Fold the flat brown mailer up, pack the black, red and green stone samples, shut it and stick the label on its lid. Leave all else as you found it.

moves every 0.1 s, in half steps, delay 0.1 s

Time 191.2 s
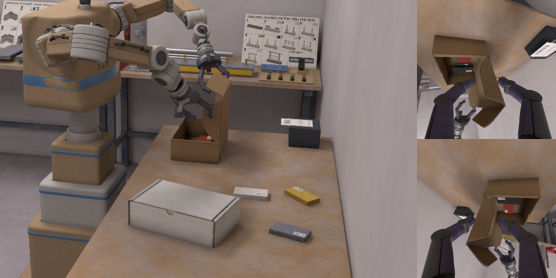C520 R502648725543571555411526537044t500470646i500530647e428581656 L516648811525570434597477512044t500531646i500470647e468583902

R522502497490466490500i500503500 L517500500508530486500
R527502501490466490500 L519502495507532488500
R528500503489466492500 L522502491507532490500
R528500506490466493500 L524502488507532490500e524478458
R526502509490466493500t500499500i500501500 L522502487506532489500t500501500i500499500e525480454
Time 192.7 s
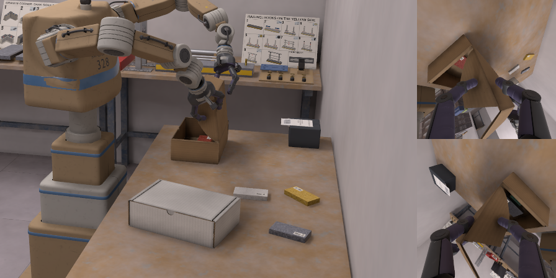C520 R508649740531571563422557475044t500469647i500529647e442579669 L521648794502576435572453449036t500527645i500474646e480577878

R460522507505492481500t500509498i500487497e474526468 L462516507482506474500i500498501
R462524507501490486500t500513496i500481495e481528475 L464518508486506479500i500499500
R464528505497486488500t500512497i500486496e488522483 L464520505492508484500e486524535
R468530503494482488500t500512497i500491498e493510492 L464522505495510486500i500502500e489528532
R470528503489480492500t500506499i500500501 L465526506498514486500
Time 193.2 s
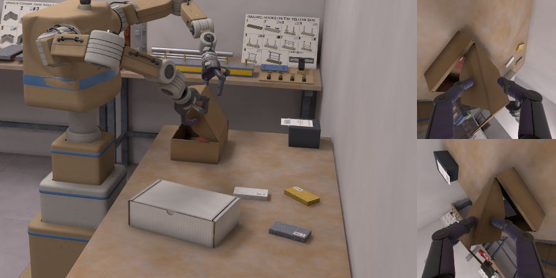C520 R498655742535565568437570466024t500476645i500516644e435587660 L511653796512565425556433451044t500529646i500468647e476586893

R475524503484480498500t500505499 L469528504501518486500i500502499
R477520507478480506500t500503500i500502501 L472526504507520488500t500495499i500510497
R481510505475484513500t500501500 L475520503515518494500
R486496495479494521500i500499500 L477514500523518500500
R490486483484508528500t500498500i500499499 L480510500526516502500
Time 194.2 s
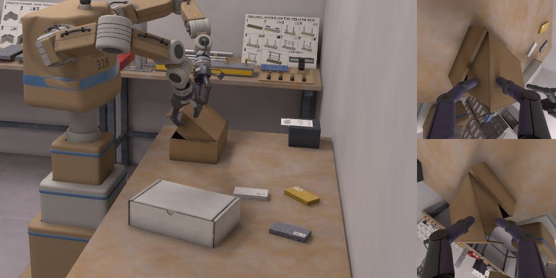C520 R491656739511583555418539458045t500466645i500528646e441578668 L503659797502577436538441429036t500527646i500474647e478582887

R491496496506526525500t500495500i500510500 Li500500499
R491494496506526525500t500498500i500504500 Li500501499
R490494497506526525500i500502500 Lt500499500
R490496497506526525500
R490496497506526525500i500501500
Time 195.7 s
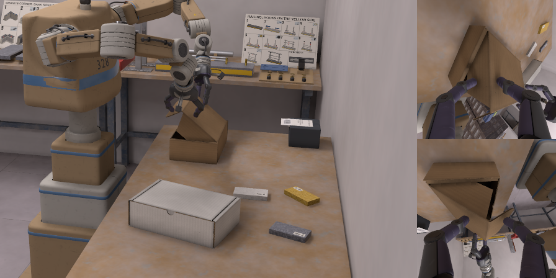C520 R488652750499578563402486516064t500459646i500540646e445582671 L503659797502577436538441429036t500527646i500474646e478582887

R507514553495500486500t500509499i500487498
R503518540491500478500t500504500i500496500
R499512522495500484500t500504500i500493500
Rt500498501i500502501
hold
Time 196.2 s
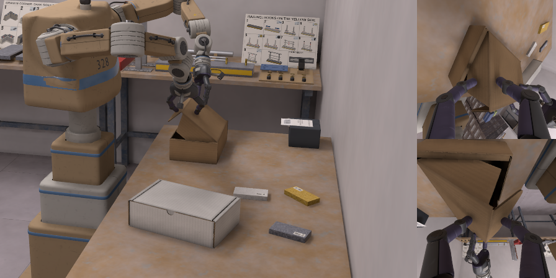C520 R489654759508580560401497516053t500465646i500535646e449583676 L503659797502577436538441429035t500526646i500474646e478582887

hold
hold
hold
Lt500499499
R500502500
hold
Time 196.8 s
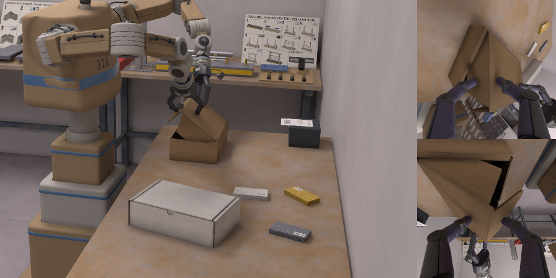C520 R489654759508580560401497516056t500464646i500536647e449583676 L503659797502577436538441429035t500526646i500474646e478582887

hold
hold
R496506499497500490500t500504499i500495499
R494508501493500482500t500507499i500491499
R493510500493500480500i500491499e494482501
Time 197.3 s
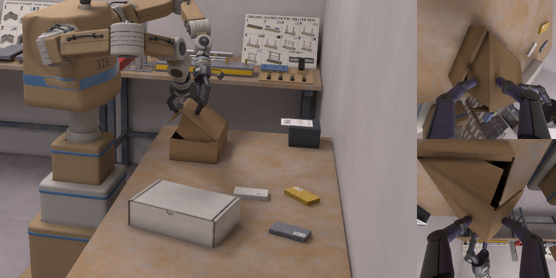C520 R489655759513580558401504516051t500467646i500535646e448582675 L503659797502577436538441429034t500525645i500474646e478582887

R493510500493500480500t500505499i500491499 L500498503t500500501
R496510499494502478500t500506499i500492499 L503482520
R498510499494502475500i500493499 L509466534t500496500i500504500
R500512500495500474500t500505499i500493499 L520468533500490497500t500496500
R500514500495500474500t500505500i500493499 L534482521499480494500t500496499i500504499
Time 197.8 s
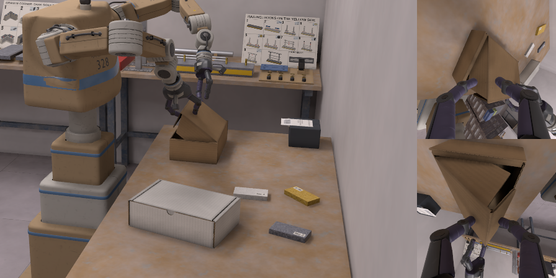C520 R489657759530579553405526516040t500472645i500529646e448582674 L505654803504577436539440430029t500522646i500477646e475580892

R496518499495500476500i500493499 L550496507500472490500t500488496i500517494
R490524500496500479500t500503500i500493499 L558504499500468487500t500496499i500505499
R487528500497500480500 L561510496500466487500t500492497i500513496
R487528500497500480500t500503499i500493499 L561510496500464487500t500507502i500492503
R487530500497500480500 L560510493500462487500i500492503
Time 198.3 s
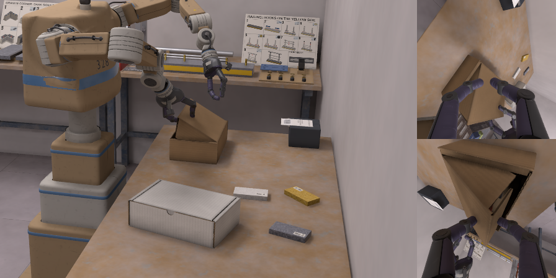C520 R487662759546573551412545515036t500474645i500527645e448588674 L522654804530575441552435444009t500514644i500488643e476581890

R488528499498500486500t500503500i500495500 L560510493500464487500
R487520500500500503500t500501500i500499500 L559510495501464486500
R486512502504500521500t500499500i500501500 L559510495501464486500
R484508501504500531500t500498499i500503499e500464507 L562510494500464487500
R483508502503500532500t500501499i500500499e500462507 L560510493500464487500
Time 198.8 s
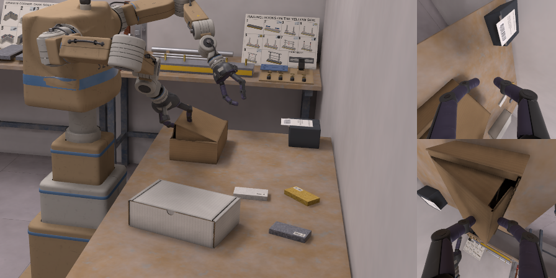C520 R484665760541575552409538516042t500470646i500528646e449589674 L540657803556570456560429463025t500521646i500479646e482584880

R485514504503500522500i500499500 L559510495500464487500
R487522500502498514500t500500501i500501501 L560512493501464486500e518504433
R490528500t500505500i500493500 L563522493501464486500
R494528501t500506499i500492499 L562534492500464487500
R497528500t500508498i500490498 L563556490500464487500
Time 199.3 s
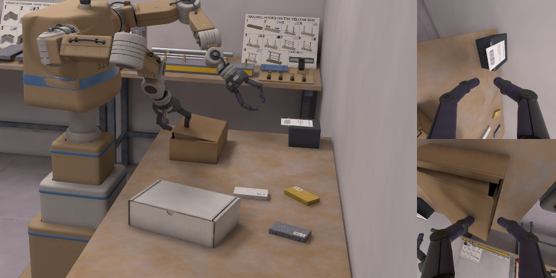C520 R482671760531579553405527515037t500471646i500524646e450591675 L558661801575562477560422484025t500521646i500479646e487590863

R497524500501502498500t500501500i500504501 L560568490500466487500
R497516500t500498501 L536548495500478490500
R497508500 L508518499
Rt500498501
Rt500498501
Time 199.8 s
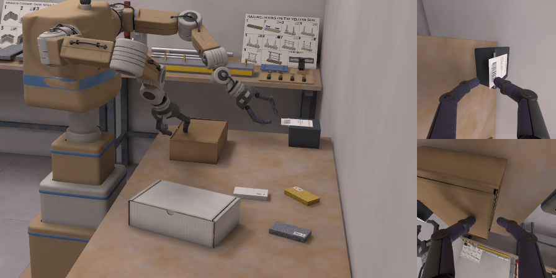C520 R481673760532579553405527516040t500471646i500527646e450594675 L566670800581557490557418494026t500522646i500479646e488601850

Ri500501500
hold
R500498500t500506500i500494500 L502502501
R502478497t500513500i500488500 L511506498
R505456494t500513500i500488500 L524510495
R506462492502510507500t500503499i500497499 L528512493
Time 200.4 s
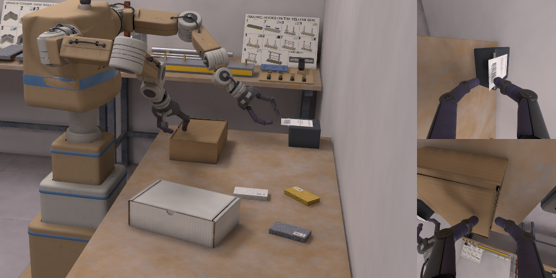C520 R482669759532579553405527517021t500482646i500519647e449590673 L569671800581557490557418493026t500522646i500479646e487602848

R506480492505522514500t500508497i500489496 L526512495t500496500i500505500
R507490490507530518500t500504499i500496499 L525510497
R507494490507530518500t500509498i500489497 L524508498t500496500i500505500
R507496488507530518500t500511496i500484494 L518504499t500496500i500505500
R507496488507530518500t500500501i500500501e496476502 L512502501500500500500t500496500i500505500
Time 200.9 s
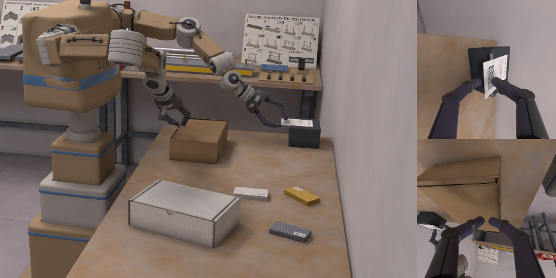C520 R484665756533581549410511541000t500492643i500507643e448587673 L577674799581557490557418493015t500517646i500485647e486607842

R507496488507530518500t500493503i500507504 L504500501t500496500i500505500
R510496487505530519500i500508504 L502500501t500496500i500505500
R511496486505530519500 Lt500496500i500505500
R511496486507530518500t500499500 Lt500496500i500505500
R508496486507530518500 Lt500496500i500505500
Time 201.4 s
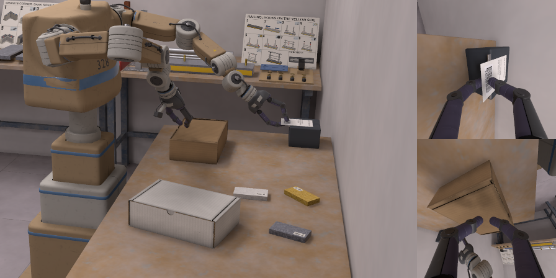C520 R487663752532583545425493566012t500485646i500513647e447584673 L577674798581558490557418493002t500510646i500492647e486607842

R508496486507530518500 Lt500500501i500502499
R511496486507530518500 Lt500495498i500509496
R511496486507530518500 L499498502t500489494i500518490
R510496487507530518500 L499492502t500485492i500523487
R508496486507530518500 L499482502i500521488
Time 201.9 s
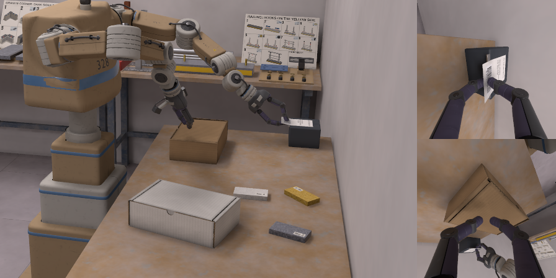C520 R490662748530586542449477583012t500485646i500514647e446583672 L578672798581557490557418493000t500509645i500496645e486607842

R508496486507530518500e498486503 L502472501t500485492
R508496486507530518500e498484503 L504460501i500519490
R508496486507530518500e498484503 L507456500
R509496484507530518500e497490500 L510454500
R511498486507530518500 L506448499i500518490
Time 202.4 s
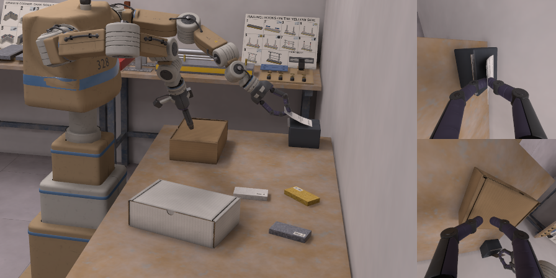C520 R493660743527588540480465591012t500485646i500514647e446582672 L580662798581557490557418493000t500508645i500497645e487601842

R511496486507530518500 L503440500
R508496486507530518500 L499438502
R509498494507528518500 L496442502
R512512534504518511500 L498462503
R514522574
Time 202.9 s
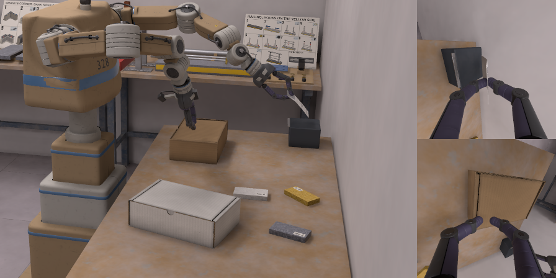C520 R496659741523589539508458591012t500485646i500514647e446582672 L580648798581557490557418493000t500508645i500497645e487592844

R510518560
R502508524
hold
hold
hold
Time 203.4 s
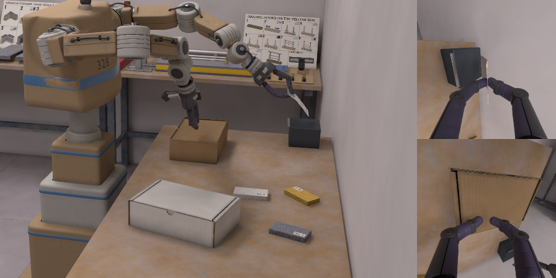C520 R498662751523589539509458590012t500485646i500514647e452585680 L581647798581557490557418493000t500508645i500497645e487592844

hold
L475500496500516500500e503478530
L453498492502534501500e502462564
L443498492502540501500
L442500491502540501500
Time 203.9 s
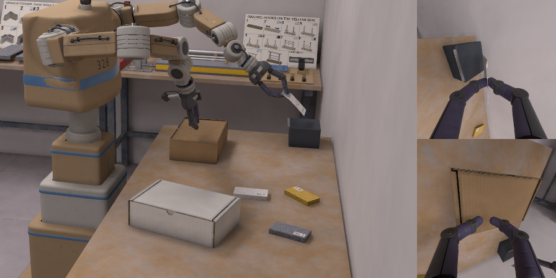C520 R498662751523589539508458590012t500485646i500514647e452585680 L573647796578558476555418482000t500508645i500497645e487587855

L444498488502540501500
L444500488502540501500
L446500489500540503500
L447498487500540503500
L447498487502542501500
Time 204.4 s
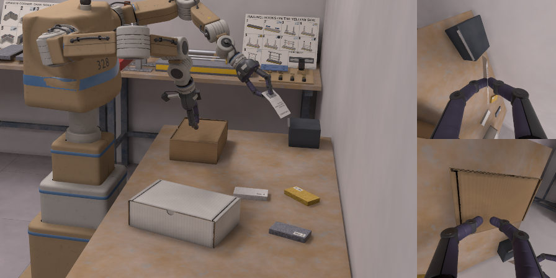C520 R498662751523589539508458590012t500485646i500514647e452585680 L560646793565559453547419464000t500508645i500497645e485584867

L446500489503540502500
L446498489503540502500
L444498485502540501500
L443500482500538503500
L439500478500538503500t500485492i500517491
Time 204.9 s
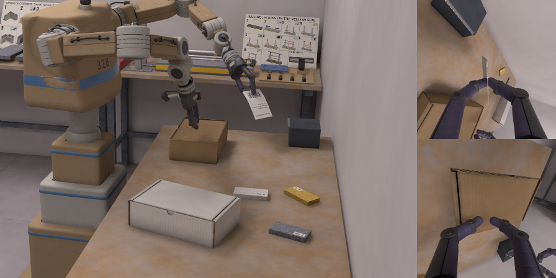C520 R498662751523589539508458590012t500485646i500514647e452585680 L543646788541562432530421446000t500508645i500497645e482583877

L430500470502540501500e497484498
L421502462502540501500e498480489
L417502460502540501500
L417502460502540501500
L417500460502538501500
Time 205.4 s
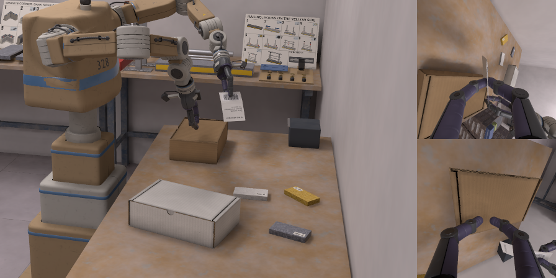C520 R498662751523589539508458590012t500485646i500514647e452585680 L522646778513563423509422438000t500508645i500497645e482580875

L416502459503538502500
L419502458502540504500
L425508460500538503500
L452526481502524501500
L477544500500510500500
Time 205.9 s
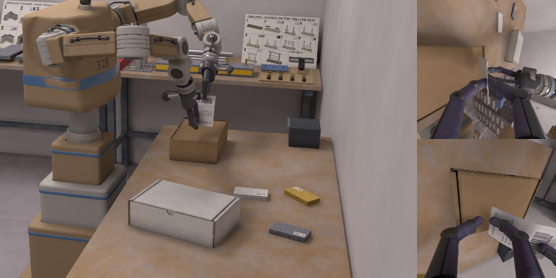C520 R498662751523589539508458590012t500485646i500514647e452585680 L503647769489564424490423437000t500508645i500497645e484580869

L495544519
L503536532
L505532534500500500500e498516526
L504534531e499520522
L503538525
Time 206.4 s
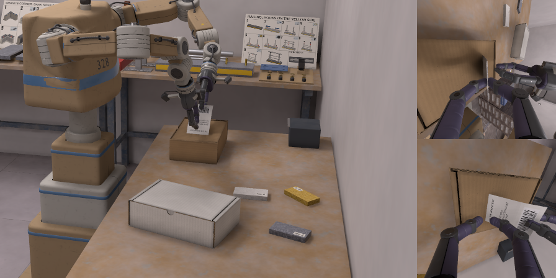C520 R498662751523589539508458590012t500485646i500514647e452585680 L503658776487564424489423437000t500508645i500497645e485587873

L503540522
L501542518
L501542516e502528511
L500526510e500520510
hold
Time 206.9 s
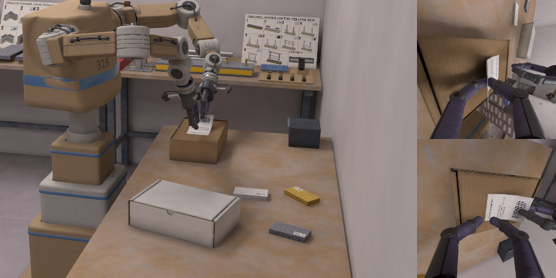C520 R498662751523589539509458590012t500485646i500514647e452585680 L504668780487564424489423437000t500508645i500497645e485595875

hold
hold
hold
R503506532e514488531 Lt500481490i500521488
R509510564e528490559 Lt500472482i500534476
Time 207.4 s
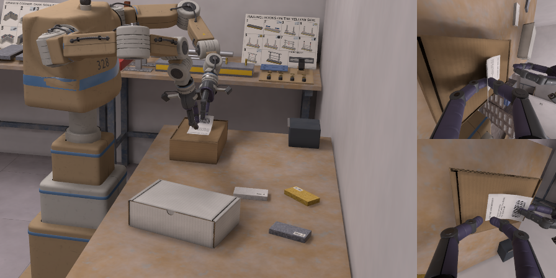C520 R498663754523589539508458590012t500485646i500514647e453584683 L503667780487564424489423437000t500508645i500497645e485595875

R509518564 Lt500469479i500538471
R507526548500500500500 Li500538470
R502534524 L497502498
R498538506 Lt500477485i500531479
R497526498 Lt500492496i500512495
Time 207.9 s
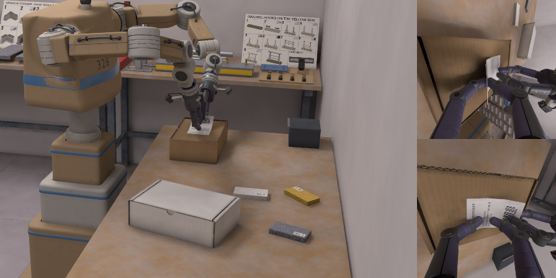C520 R500670764523589539509458591010t500487645i500514647e458589692 L503668780487564424489423437000t500507645i500497645e485595875

R497512498 Lt500501500i500499500
L498500499t500503500i500497500
R497508500t500496502 Lt500504500i500495500
Rt500495503 L498498499t500513501i500485501
Rt500494503 L498498499t500510501i500482501
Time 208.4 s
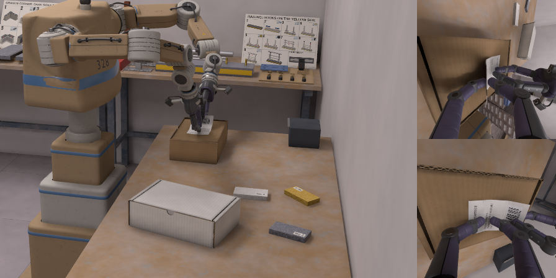C520 R500670764523589539509458591008t500489644i500514647e459590692 L503667780487564424489423437007t500514645i500490645e485594875

R497508500t500493504 L498498499i500483501
Rt500492504 L498498499i500488500
Rt500491504 L499498502i500493500
Rt500490504 L498498503
Rt500489504 Li500499500
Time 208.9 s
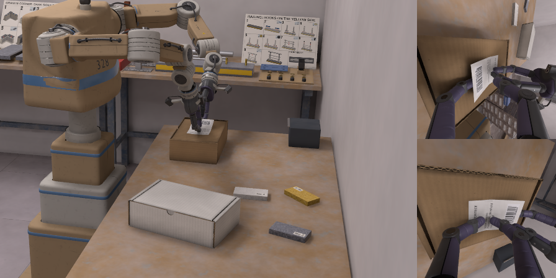C520 R500670764523589539508458590008t500489645i500514647e458590692 L503666780487564424489423437030t500520646i500474646e485594875

Li500501500
Rt500488504 Li500502500
Li500503500
Rt500487504 Li500503500
Li500504500
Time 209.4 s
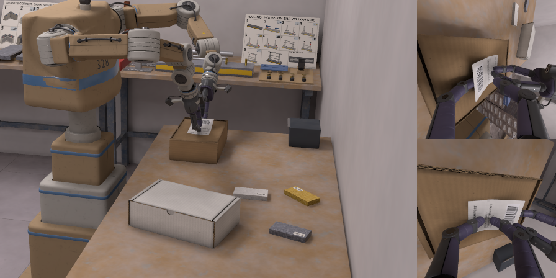C520 R500670764523589539508458590009t500488645i500514647e459589692 L503666780487564424489423437027t500520646i500476647e485594875

Rt500486504
Lt500503500i500501500
Rt500486504 L502500511i500499500
Rt500486504 L504500528i500498500
R497500498t500485504 L507500543
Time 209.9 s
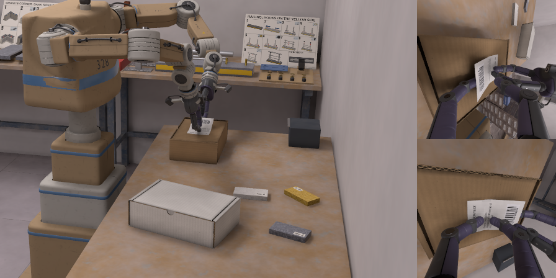C520 R500670765523589540508458590009t500488645i500514647e459590693 L504666782487564424489423437028t500523646i500478647e484594877

R495482496 L509496552
R498476509t500487503 L508484556t500505500i500492499
R502480527t500498500 L507470560i500491499e477478543
R503492540t500509498 L509458564t500504500i500492499e473478549
R506504542t500511497 L510448566e471468545
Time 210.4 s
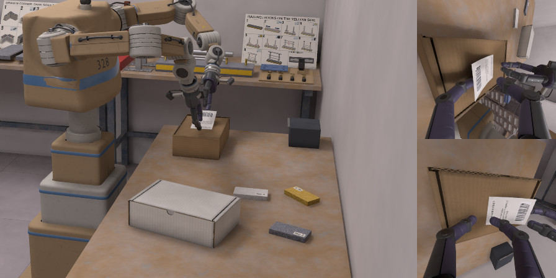C520 R501665770523589539508458591021t500476648i500514647e460587697 L507660798487564424489423437041t500528646i500470646e479590889

R504518531t500509498 L510444566i500498500
R500532510 L508444562
R498532499 L505460544i500501500
R497518498 L501482518
R498510499 Li500502501
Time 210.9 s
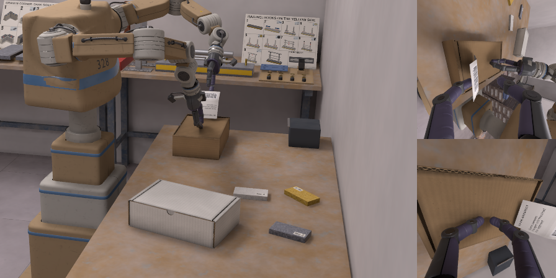C520 R502670773523589539509458591009t500488645i500514647e461590701 L509648811487564424489423437043t500528646i500469646e472584897

Rt500496502 L498502499i500503501
Rt500495502
Rt500494502 Li500502500
Rt500494503 Li500502500
R497508500t500493503
